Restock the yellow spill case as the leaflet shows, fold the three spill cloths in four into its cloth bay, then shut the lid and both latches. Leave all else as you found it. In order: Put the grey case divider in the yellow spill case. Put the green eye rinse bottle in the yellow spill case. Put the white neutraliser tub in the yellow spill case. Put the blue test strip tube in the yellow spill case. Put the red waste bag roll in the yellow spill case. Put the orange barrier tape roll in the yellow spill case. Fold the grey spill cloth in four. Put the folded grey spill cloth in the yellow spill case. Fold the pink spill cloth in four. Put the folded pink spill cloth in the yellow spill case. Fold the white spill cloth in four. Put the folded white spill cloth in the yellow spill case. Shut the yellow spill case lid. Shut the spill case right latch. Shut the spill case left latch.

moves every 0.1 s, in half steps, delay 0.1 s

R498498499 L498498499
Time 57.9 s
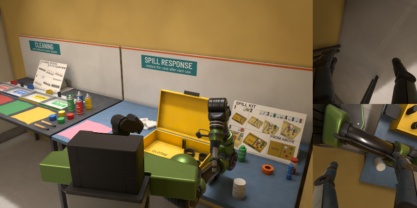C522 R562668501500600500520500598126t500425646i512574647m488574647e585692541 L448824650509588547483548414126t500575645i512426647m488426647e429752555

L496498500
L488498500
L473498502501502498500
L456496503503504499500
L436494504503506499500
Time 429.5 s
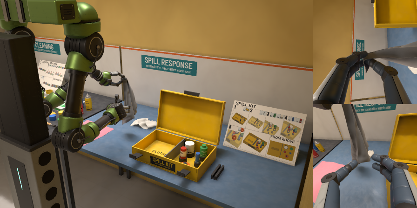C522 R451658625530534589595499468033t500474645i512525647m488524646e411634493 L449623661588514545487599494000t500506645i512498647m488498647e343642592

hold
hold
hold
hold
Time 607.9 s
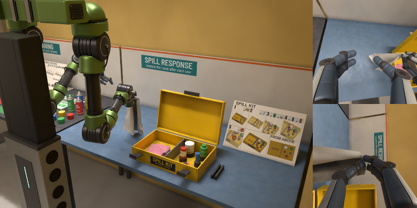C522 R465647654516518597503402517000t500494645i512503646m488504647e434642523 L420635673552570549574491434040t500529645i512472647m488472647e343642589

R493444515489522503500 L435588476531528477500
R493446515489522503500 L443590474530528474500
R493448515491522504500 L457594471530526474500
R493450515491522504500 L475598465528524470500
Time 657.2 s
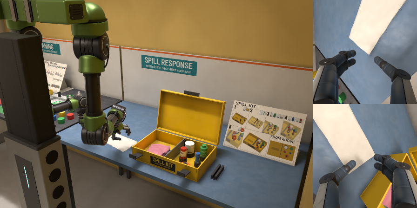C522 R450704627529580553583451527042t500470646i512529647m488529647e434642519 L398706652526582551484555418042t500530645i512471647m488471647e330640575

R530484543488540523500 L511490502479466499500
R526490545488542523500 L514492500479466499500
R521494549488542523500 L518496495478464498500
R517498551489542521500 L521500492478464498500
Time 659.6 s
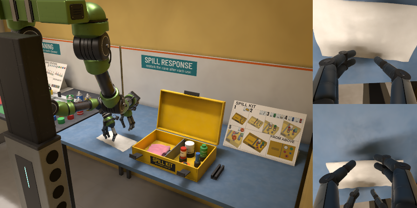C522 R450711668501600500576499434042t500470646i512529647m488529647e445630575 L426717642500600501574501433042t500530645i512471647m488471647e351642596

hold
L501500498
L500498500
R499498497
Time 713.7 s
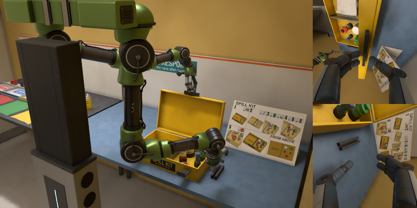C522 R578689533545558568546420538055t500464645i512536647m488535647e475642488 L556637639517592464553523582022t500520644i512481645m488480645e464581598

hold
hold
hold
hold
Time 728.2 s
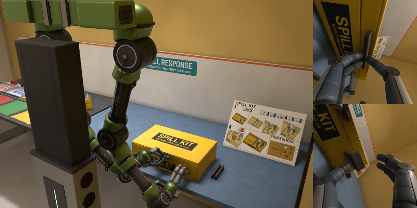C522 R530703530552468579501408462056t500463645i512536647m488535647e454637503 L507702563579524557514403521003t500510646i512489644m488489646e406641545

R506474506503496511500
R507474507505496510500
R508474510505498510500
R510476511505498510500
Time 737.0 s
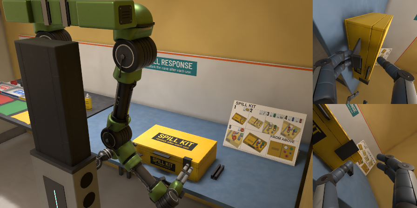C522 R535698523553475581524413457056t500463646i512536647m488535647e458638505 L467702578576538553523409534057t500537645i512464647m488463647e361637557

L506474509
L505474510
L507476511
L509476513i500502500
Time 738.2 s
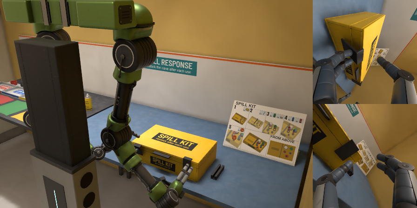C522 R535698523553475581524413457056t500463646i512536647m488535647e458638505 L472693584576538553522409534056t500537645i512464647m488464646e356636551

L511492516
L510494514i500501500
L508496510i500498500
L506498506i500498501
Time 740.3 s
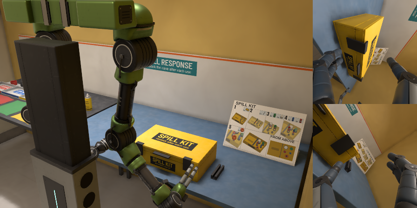C522 R539698517553475581524413457105t500438646i512561647m488560647e464639504 L463691578576538553522409534105t500562646i512439646m488440647e351633562

R511496479 L452492479
R510498480 L454494483
R508498484 L459494486
R507498485 L466496490
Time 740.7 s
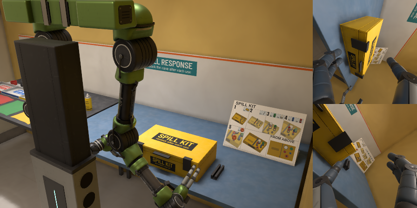C522 R540697513553475581524413457105t500438646i512561647m488560647e466640503 L456690575576538553522409534105t500562646i512439646m488440647e351631573

R505500489 L474496493
hold
hold
L497498498
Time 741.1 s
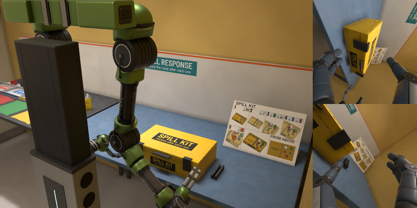C522 R541697512553475581524413457105t500438646i512561647m488560647e467640502 L452689574576538553523409534105t500562646i512439646m488440647e352630578

R501498498
hold
hold
hold
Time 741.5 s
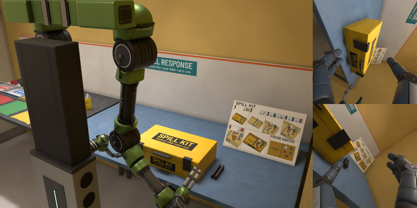C522 R541697512553475581524413457105t500438646i512561647m488560647e467640502 L452689574576538553522409534105t500562646i512439646m488440647e352630579

hold
hold
hold
hold
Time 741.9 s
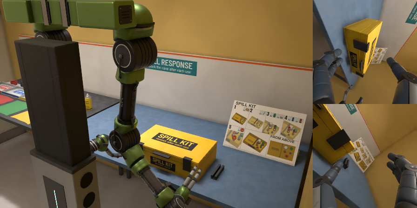C522 R541697512553475581524413457105t500438646i512561647m488560647e467640502 L452689574576538553522409534105t500562646i512439646m488440647e352630579

hold
hold
hold
hold
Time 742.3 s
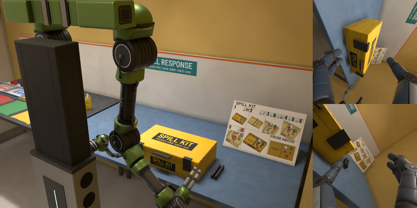C522 R541697512553475581524413457105t500438646i512561647m488560647e467640502 L452689574576538553522409534105t500562646i512439646m488440647e352630579

done
